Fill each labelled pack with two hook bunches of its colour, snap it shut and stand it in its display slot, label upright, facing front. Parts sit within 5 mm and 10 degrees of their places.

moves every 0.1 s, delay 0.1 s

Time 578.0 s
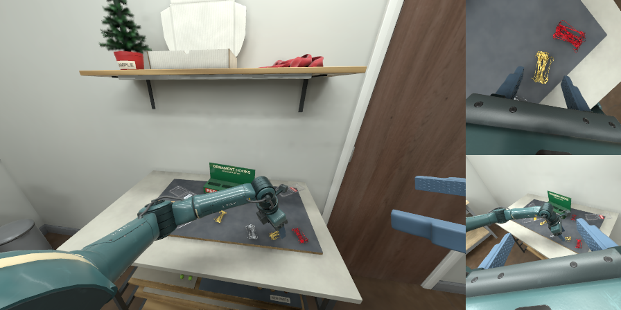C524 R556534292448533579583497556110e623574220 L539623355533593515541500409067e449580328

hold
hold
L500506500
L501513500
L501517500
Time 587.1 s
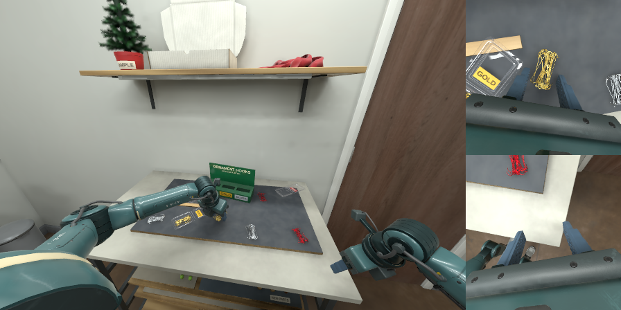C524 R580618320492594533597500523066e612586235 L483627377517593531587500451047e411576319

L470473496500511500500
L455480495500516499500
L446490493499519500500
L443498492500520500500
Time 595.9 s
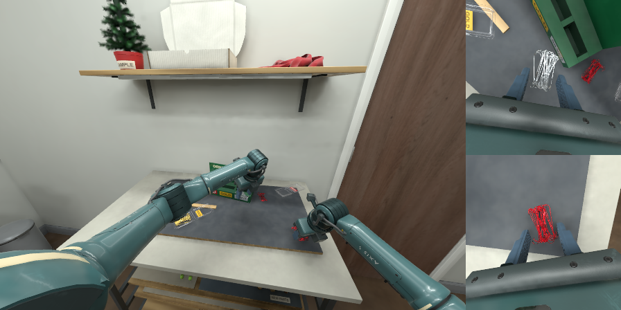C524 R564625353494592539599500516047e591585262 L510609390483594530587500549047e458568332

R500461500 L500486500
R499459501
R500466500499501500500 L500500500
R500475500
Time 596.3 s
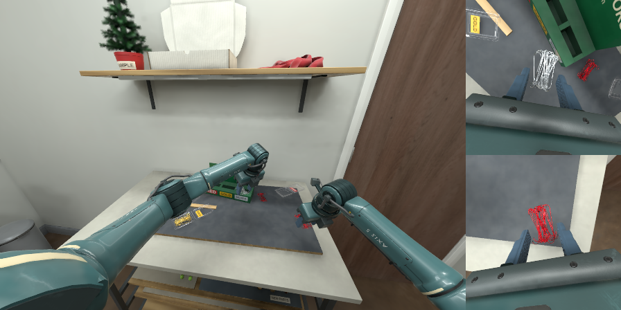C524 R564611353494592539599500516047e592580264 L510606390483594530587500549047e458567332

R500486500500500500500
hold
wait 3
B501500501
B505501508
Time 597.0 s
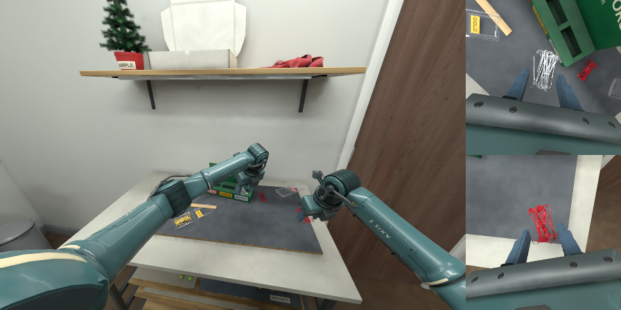C524 R564606353494592538599500516047e593577265 L510606390483594530587500549047e458567332

B512504521
B521508536
B529511549
R499501502 B536513560
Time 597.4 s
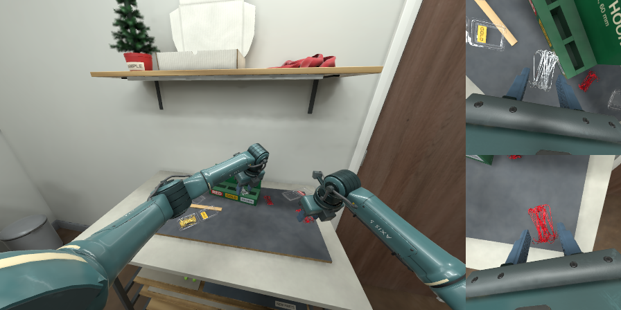C524 R564606353494592538599500516047e593577266 L510605390483594531587500549047e458567333

B539514566
B541515570
B541515570
B539515567
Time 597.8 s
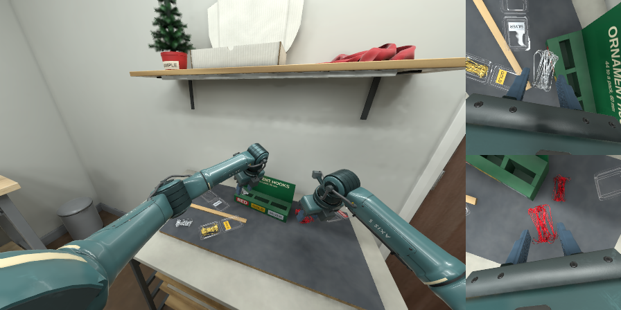C524 R563606353494592538599500516047e591577270 L510606390483594530587500549047e455567334

B534513560
B529511551
B522508537
B514505523
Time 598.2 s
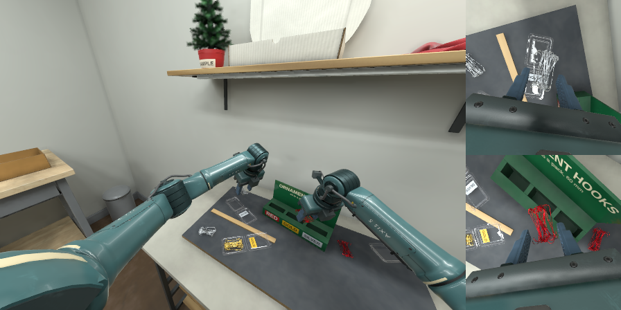C525 R564606353494592538599500516047e593577265 L510606390483594530587500549047e458567332

hold
hold
hold
hold
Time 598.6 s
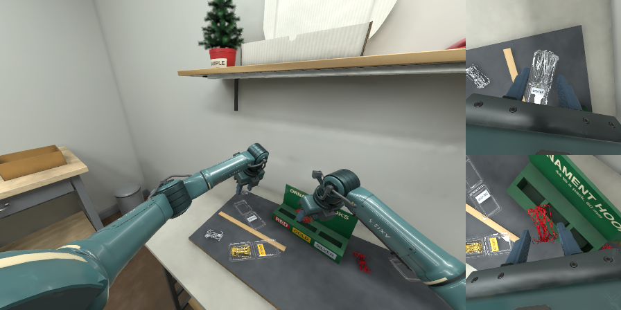C524 R564606353494592538599500516047e592577265 L510606390483594530587500549047e458567332

hold
hold
hold
R503490499500505500500
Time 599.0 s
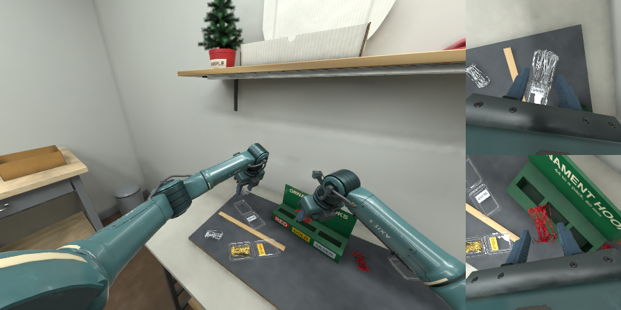C524 R564606353494592538599500516047e592577265 L510606390483594530587500549047e458567332

R507479498500512500500
R514468496500520500500
R521461493500526500500
R534461487500531500500
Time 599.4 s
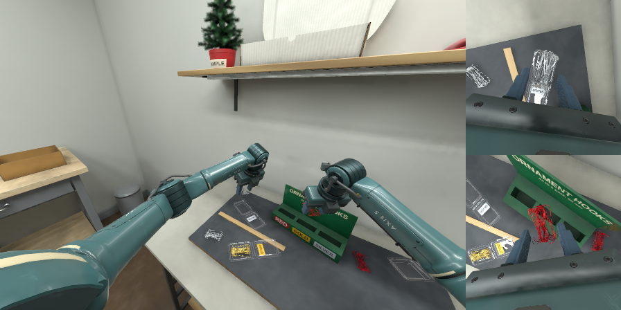C524 R568595351502592539600500493047e593574266 L510606390483594530587500549047e458567332

R546468482500534500500e521476493
R555482479500532500500e529477484
R559495477500528500500e528489478
R558506476500524500500
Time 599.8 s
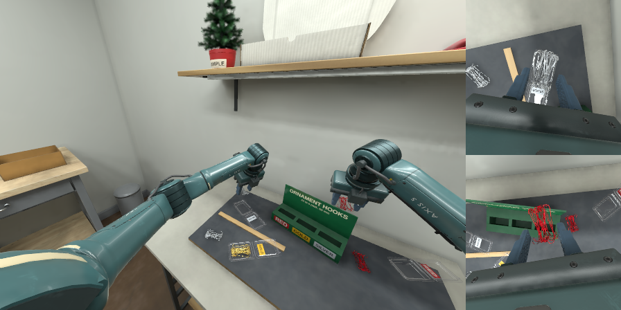C524 R592584342521592532583500444047e605564261 L510606390483594530587500549047e458567332

R557512476500522499500
R555518477500522499500
R554525477500524500500
R548534479500527500500e511507481
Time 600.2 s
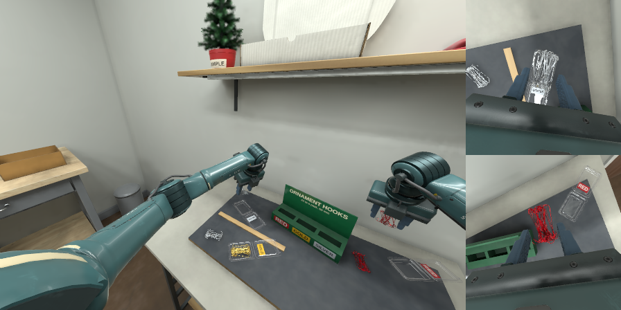C524 R613590333530592524562500422047e611566252 L510606390483594530587500549047e458567332

R541541481500529499500e507506487
R532546485500529499500
R523549488500528500500
R514541492501522500500
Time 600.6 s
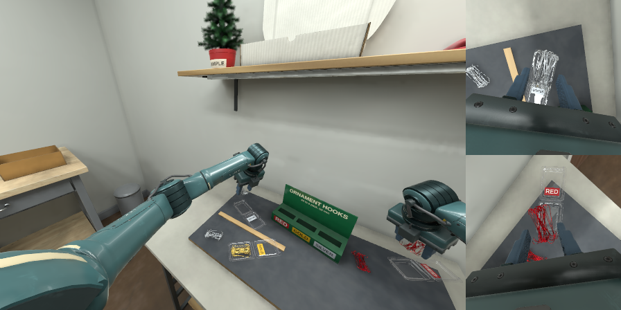C524 R630609325538592509523500403047e614570246 L510606390483594530587500549047e458567332

R508530495501516499500
R503515498500508499500
R501505499
hold
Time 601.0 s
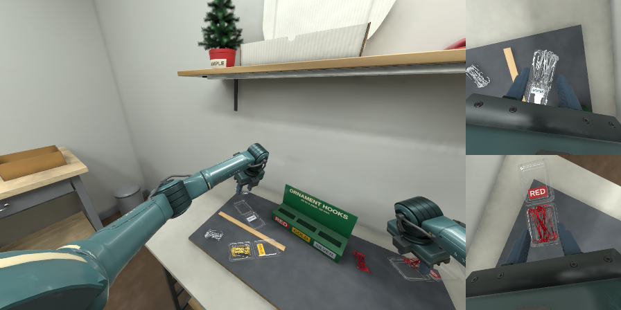C524 R633620323539592501503500400047e611575248 L510606390483594530587500549047e458567332

hold
R499506502500502500500
R499513502500504500500
R499514502
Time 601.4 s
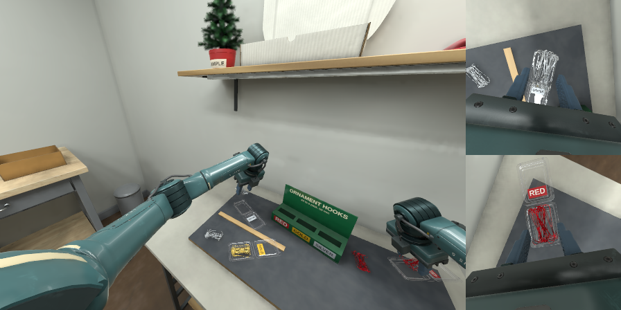C524 R633622323539592500501500400047e610575248 L510606390483594530587500549047e458567332

R500510501
R499508500
R499508500500500500510
R499506500
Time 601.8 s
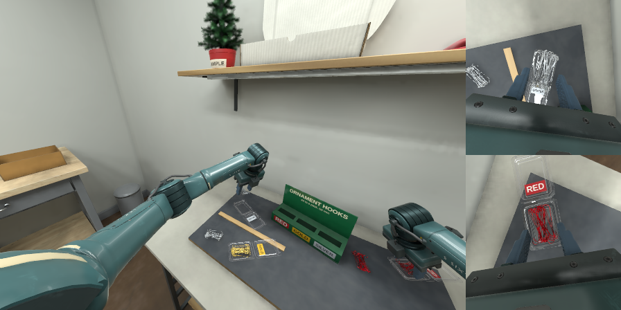C524 R633626324539592500500500400047e609577249 L510606390483594530587500549047e458567332

hold
hold
hold
hold
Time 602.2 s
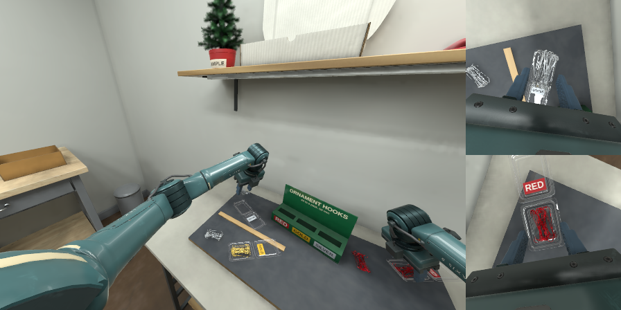C524 R632627324539592500500500400057e608578249 L510606390483594530587500549047e458567332

R500491500 L501507500
R500482500500500500509 L502515500
R500478500 L502523500
R500479500 L502527500
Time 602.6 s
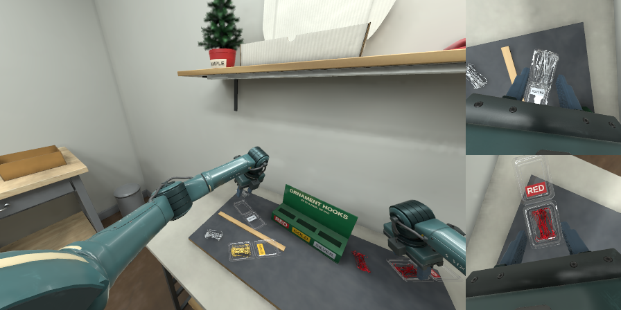C524 R632621324539592500500500400066e610575249 L511612390483594530587500549047e459569331

R501487500 L502525499500501500500
L502519499
L501511500
hold
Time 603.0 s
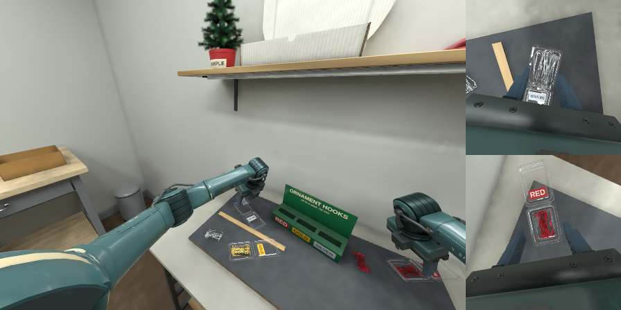C524 R632618323539592500500500400066e610574249 L511620389483594530588500548047e459572330

hold
hold
L500508502
L499516503
L499517502
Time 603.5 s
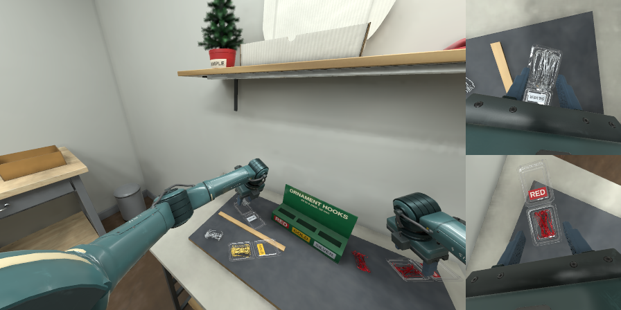C524 R632618324539592500500500400066e610574249 L511621390483594530588500548047e460573330

L500513502
L500509501
L500507500501500500510
L500505500
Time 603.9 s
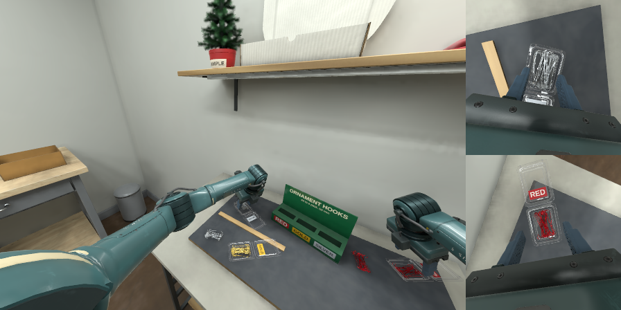C524 R632618324539592500500500400066e610574249 L511628391483594531588500548047e460575329

L500502500
hold
hold
hold
R495499501500495500500 L500488499
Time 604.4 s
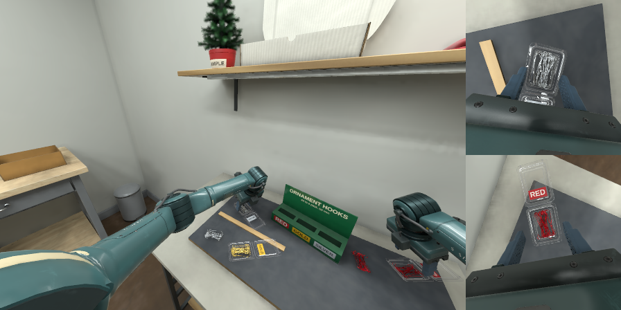C524 R632618324539592500500500400066e610574249 L511629391483594531588500548057e460576329

R490499502500489501500 L499477497500503500471
R484499502500481501500 L494472487500512500500
R479499503499474501500 L488475474500522500500
R473500504499468501500 L482481461500530500500
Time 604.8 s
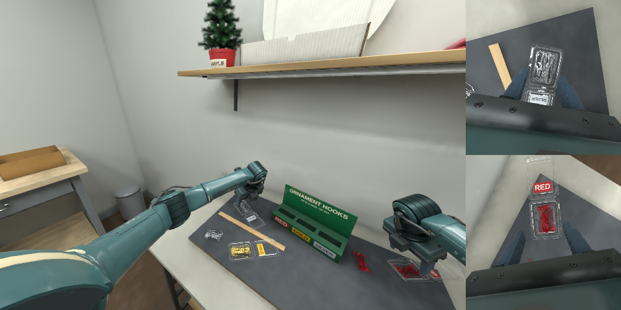C524 R627617324538592508521500402066e612575245 L510619386487593533593500536043e449574330

R469502504499464501500 L479487454501535500500
R468504504499462501500 L479492450501538500500
R469506504500463501500 L479497449500539500500
R471508503500466501500 L479501449500539500500
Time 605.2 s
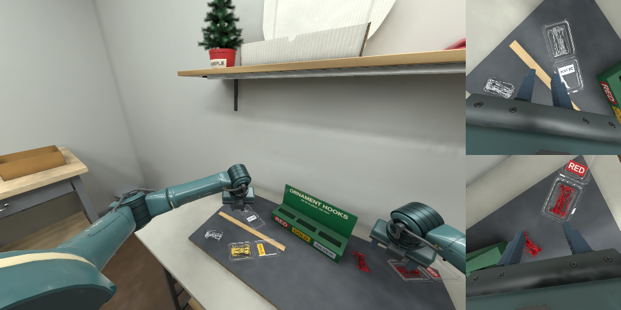C524 R616618326530593523564499423066e615576241 L502614369504593537600500491028e429575328

R475508502499470501500 L479504449500538500500
R481506502499478501500 L481507453500535500500
R487505501500485501500 L484509458500531500500
R493503500500492501500 L488508469500523500500
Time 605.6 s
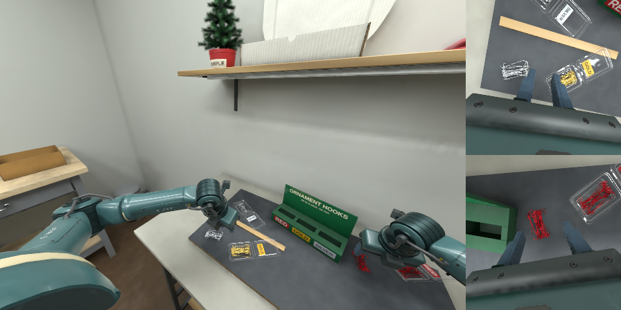C524 R605621328516593533591500458066e616576238 L493615347523593530580500440028e407571319

R498501500500498500500 L492505479499515500500
L496503489499508500500
hold
hold
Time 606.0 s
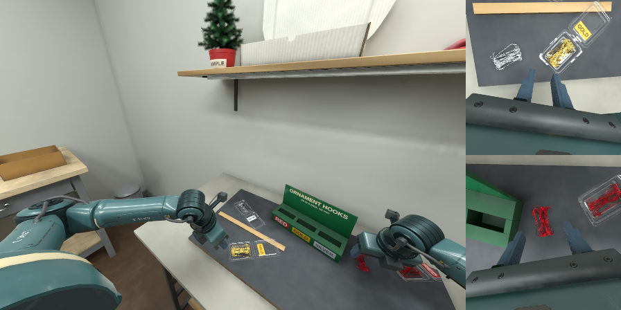C524 R603622328513593534594500465066e616577237 L489618337530593523562500421028e398568314

hold
R501509503500503500500
R501519505500506500500
R501523503500505500500
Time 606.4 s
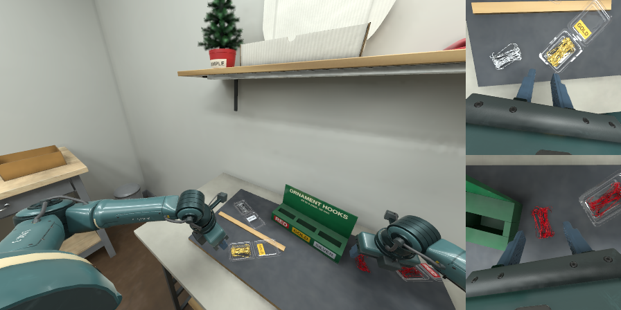C524 R603626329515593534592500460066e615578238 L489618337530593523562500421028e398568314

R501520502500503500500
R501512501
hold
hold
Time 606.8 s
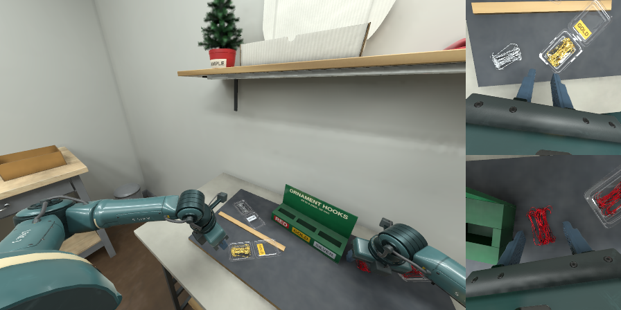C524 R604631329516593533591500458066e613580239 L489618337530593523562500421028e398568314

R500499500500500500479
hold
R500500500
hold
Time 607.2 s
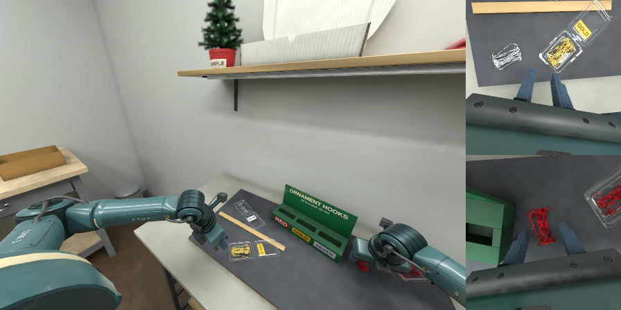C524 R604631329516593533591500458049e613580239 L489618337530593523562500421028e398568314

R500500500500500500496
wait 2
R500488500
R502474500500502500500
R508462499500509500500
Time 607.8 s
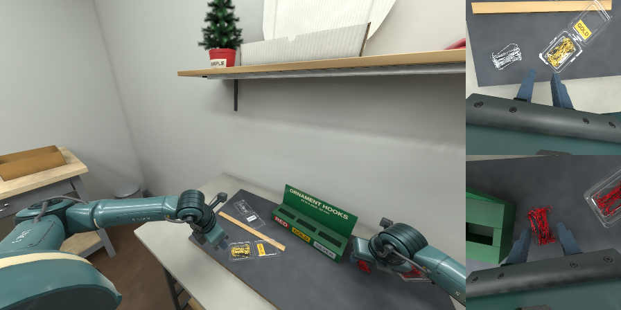C524 R604627329516593533591500457047e614578239 L489618337530593523562500421028e398568313

R516457498500517500500e506480506
R526456497500527500500
R533463495500535500500
R536481494500539499500
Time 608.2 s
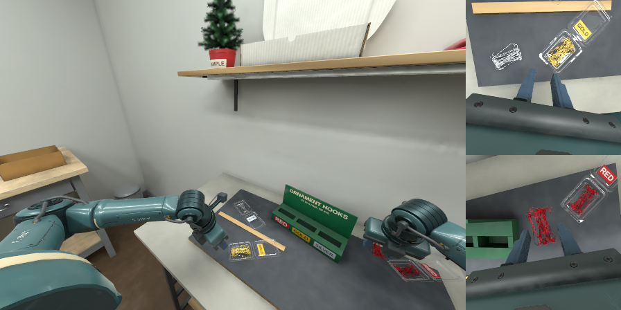C524 R611611328523593528577500436047e616572241 L489618337530593523562500421028e398568314

R537498493500540499500
R533517494500537499500
R530528494501534499500
R523531494501527499500
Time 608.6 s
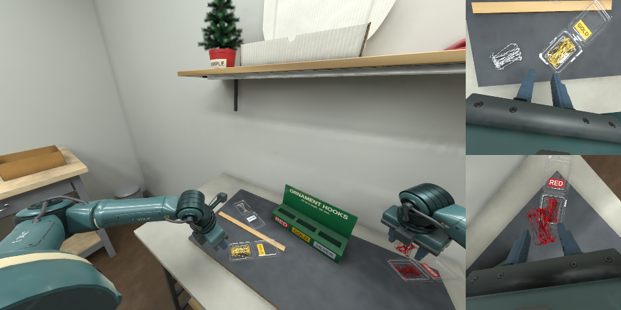C524 R626610325535593510529500404047e614570246 L489618337530593523562500421028e398568314

R516525496500518499500
R508513498500509500500
R502504500500503500500
hold
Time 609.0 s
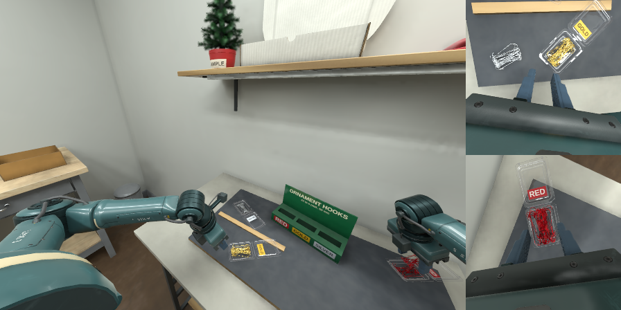C524 R633620323537593499499500400047e611573249 L489618337530593523562500421028e398568313

hold
R498507500
R497514500
R497515500
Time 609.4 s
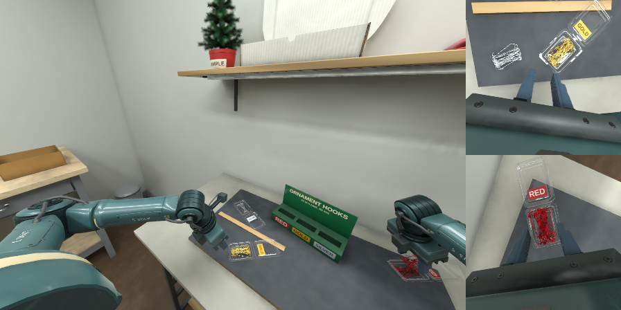C524 R633622324537593499499499400047e610575249 L489618337530593523562500421028e398568314

R499510500
R499509500
R500508500500499500510
hold
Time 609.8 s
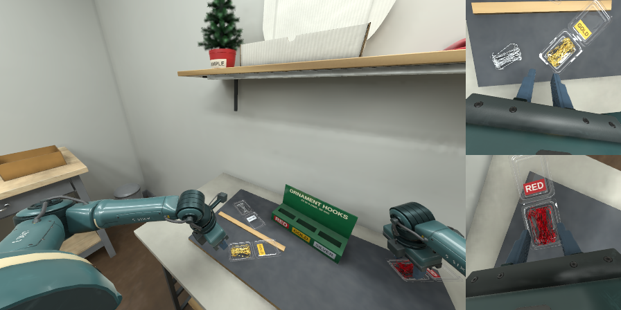C524 R632627324537593499499499400047e609576249 L489618337530593523562500421028e398568314

R500501500
hold
hold
hold
R500491500
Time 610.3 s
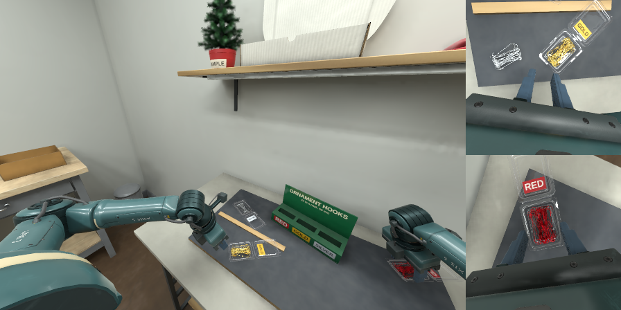C524 R632628324537593499500499400057e609576249 L489618337530593523562500421028e398568314

R499482500501500499528
R495479501501501496500
R490482500500501493500
R488491500500500491500e502493503
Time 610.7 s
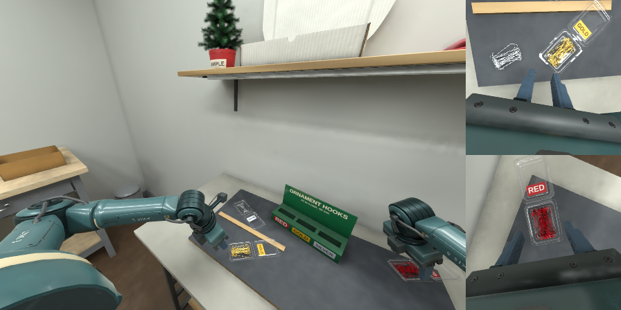C524 R630620324542591500499500400080e610574249 L489618337530593523562500421028e398568314

R489500500500500491500e502492503
R493503499500500494500e501495502
hold
hold
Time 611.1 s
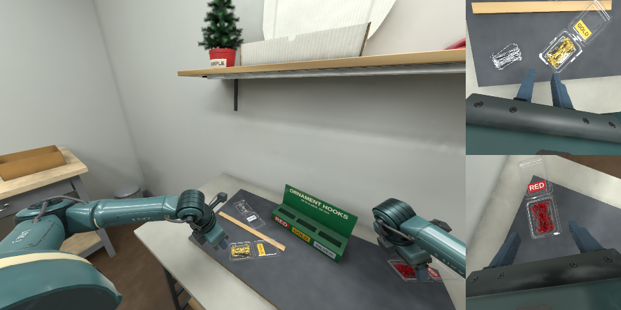C524 R627620324550586500499500400085e611572250 L489618337530593523562500421028e398568313

hold
hold
R501507500
R502514500
R503517500
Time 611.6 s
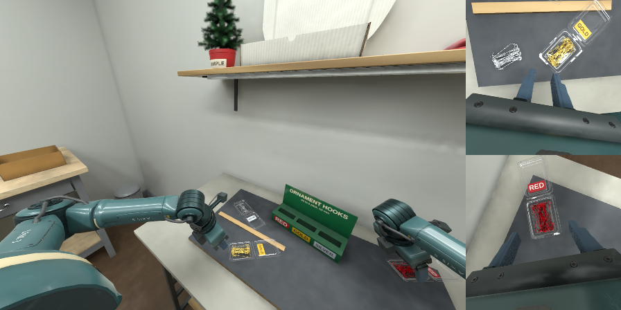C524 R627622324550587500499500400085e610573250 L489618337530593523562500421028e398568314

R503517500
R503516500
R502515500
R501509500
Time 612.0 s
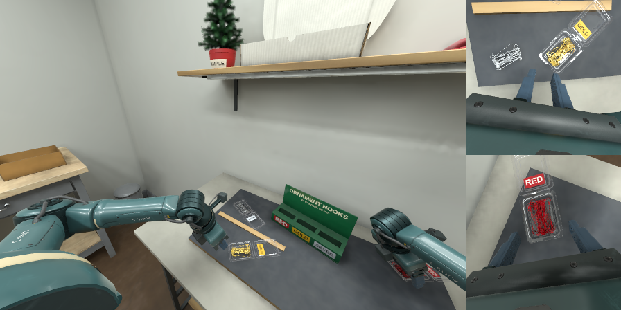C524 R628628324550587500499500400085e609575250 L489618337530593523562500421028e398568314

hold
hold
R500500500500500500480
hold
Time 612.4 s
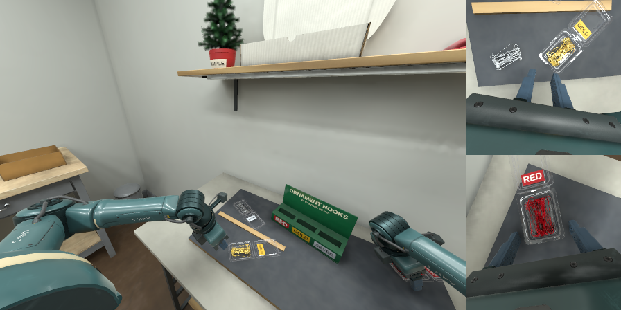C524 R628631324550587500499500400085e609576250 L489618337530593523562500421028e398568314

hold
hold
hold
hold
R500487500500499500497 L507499500500505499500
